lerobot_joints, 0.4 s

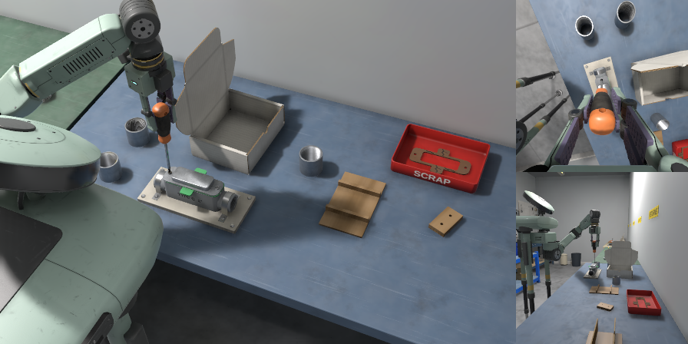R joints -75 115 54 108 52 112 -123, 571 71 237, 0 0 -100, 96 -28 0, 31. Torso joints 589. Base. Camera -342 -640 1249, 61 32 -72, 43 -90 -5
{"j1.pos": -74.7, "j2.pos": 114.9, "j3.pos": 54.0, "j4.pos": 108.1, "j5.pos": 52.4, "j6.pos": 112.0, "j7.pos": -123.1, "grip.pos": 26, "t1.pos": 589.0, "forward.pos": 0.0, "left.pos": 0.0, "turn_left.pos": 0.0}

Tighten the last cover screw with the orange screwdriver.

{"j1.pos": -73.2, "j2.pos": 112.4, "j3.pos": 53.0, "j4.pos": 108.8, "j5.pos": 53.7, "j6.pos": 113.7, "j7.pos": -73.9, "grip.pos": 0, "t1.pos": 590.1, "forward.pos": 0.0, "left.pos": 0.1, "turn_left.pos": 0.0}
